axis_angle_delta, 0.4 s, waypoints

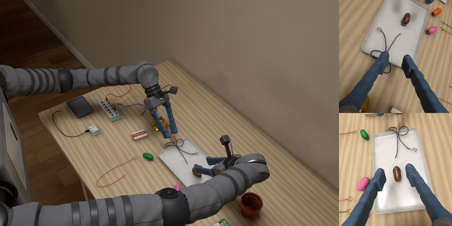R 663 -49 892, -18 69 -70, 97 25 0, 42. L 612 146 884, 17 -65 -74, -88 -44 19, 28. Camera 231 -620 1830, 31 64 -70, 92 -39 5

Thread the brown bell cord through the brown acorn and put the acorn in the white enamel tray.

right position: -0.2 1.4 -2.5; rotation: -0.19 -0.78 -0.60 0.1
left position: -0.5 0.1 -2.9; rotation: 0.25 -0.73 -0.63 13.8
